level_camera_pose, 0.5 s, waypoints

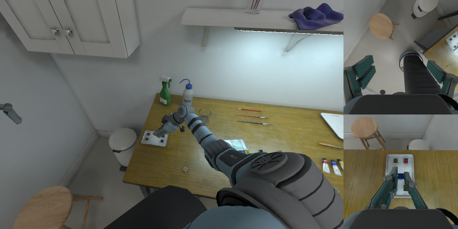R -76 633 485, -61 79 10, 16 0 99, 15. L -483 299 228, 0 100 0, 81 0 58, 120. Camera 695, 0 71 70, 100 0 0
R481658371439579510516500599015 L379575307500600500581500558120

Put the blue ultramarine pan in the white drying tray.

R474664371439579510516500599008
